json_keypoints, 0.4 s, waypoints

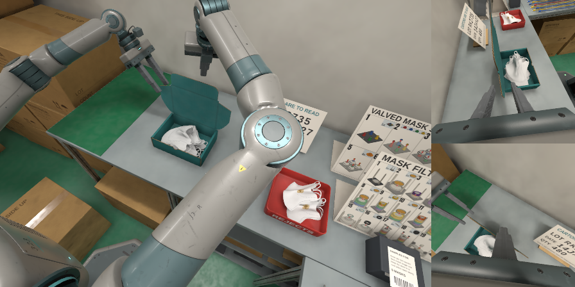R 773 -43 318, 34 27 -90, 50 -86 -6, 0. L 733 130 209, 4 -59 -81, -100 -7 0, 45. Base. Camera 213 -359 750, 55 23 -80, 47 -88 7
{"right": {"points": [731.4, -75.2, 426.1, 767.7, -34.8, 318.7, 777.7, -52.0, 317.4]}, "left": {"points": [727.6, 200.4, 305.4, 700.8, 127.4, 208.5, 765.2, 132.2, 208.6]}, "base": [0.0, 0.0, 0.000]}

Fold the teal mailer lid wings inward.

{"right": {"points": [731.9, -75.6, 425.8, 768.1, -35.1, 318.4, 778.1, -52.4, 317.1]}, "left": {"points": [731.5, 153.8, 241.5, 707.0, 81.1, 144.6, 766.4, 85.4, 144.6]}, "base": [0.0, 0.1, 0.000]}
